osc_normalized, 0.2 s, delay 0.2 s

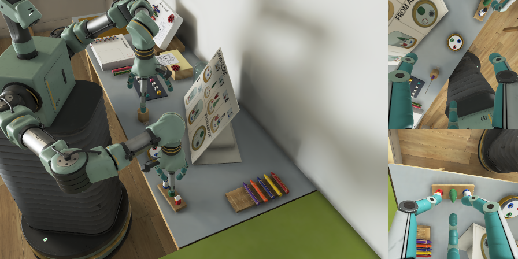R 556 -281 91, -1 0 -100, -15 99 0, 43, tips 0 -35 147, 23 14 147, -24 14 147. L 449 -62 272, 0 0 -100, 0 -100 0, 142, tips 0 82 147, 71 -41 147, -71 -41 147. Base. Camera 661 -970 959, -4 73 -68, 100 8 3

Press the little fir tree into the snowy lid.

[0.000, 0.000, 0.000, 0.000, 0.000, 0.000, 0.81, 0.000, 0.030, -0.016, -0.043, -0.026, -0.022, 0.043, -0.026, -0.022, 0.000, 0.000, 0.000, 0.000, 0.000, 0.000, -1.00, 0.000, 0.000, 0.000, 0.000, 0.000, 0.000, 0.000, 0.000, 0.000, 0.000, 0.000, 0.000]
